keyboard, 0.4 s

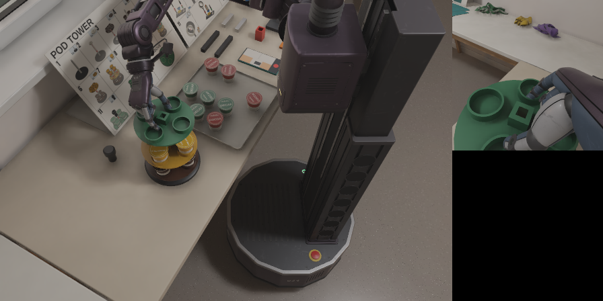R -160 786 622, 46 87 -18, -38 0 -93, 36, tips 13 6 105, 13 71 105, 5 38 53, -8 36 47, -18 35 43. Base. Camera 999, 0 83 55, 100 0 0

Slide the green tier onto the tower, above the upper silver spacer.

> d1 f4 w1 x15
